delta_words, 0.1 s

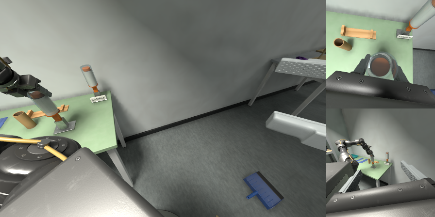R 157 83 130, -82 7 57, 56 -17 81, 110. L -558 315 446, -12 86 50, 97 0 24, 58. Camera 536, 0 66 75, 100 0 0

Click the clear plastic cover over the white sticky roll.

R right 0 tipaway 0 L down 25 near 1 close 10
